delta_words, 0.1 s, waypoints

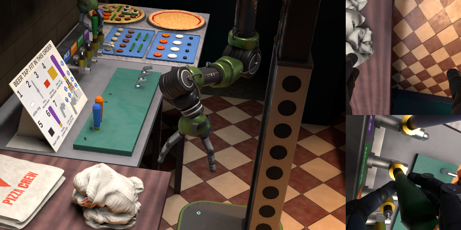R -300 795 2122, 21 98 6, 94 -22 24, 14, tips 0 -16 144, 12 14 146, -12 16 147. L 89 827 1180, -12 98 -15, 99 10 -13, 126, tips 0 75 145, 12 -74 147, -12 -74 147. Base. Camera 994, 3 50 87, 100 -6 0

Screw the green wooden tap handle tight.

R right 1 near 1 ccw 1 close 14t500527485i500478489m500476489 L near 1 tipaway 0 B500500500
